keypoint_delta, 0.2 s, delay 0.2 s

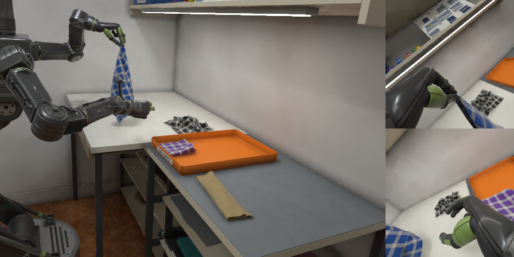R -203 367 1400, -16 36 92, 98 -1 17, 45, tips 15 16 124, 24 77 126, 6 77 125, -10 40 66, -21 40 59. L -326 120 1600, 57 82 8, -82 57 -8, 0, tips 16 -41 125, 23 -49 125, 7 -47 125, -10 -43 56, -22 -42 51. Base. Camera 1318, 2 30 95, 100 -7 0

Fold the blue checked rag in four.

R500500500505500501496500499t500500500m500500500r500500500l499500499 L504499520499500469499500461t502478491i498509496m498510495r500500500l501501501 B500500500
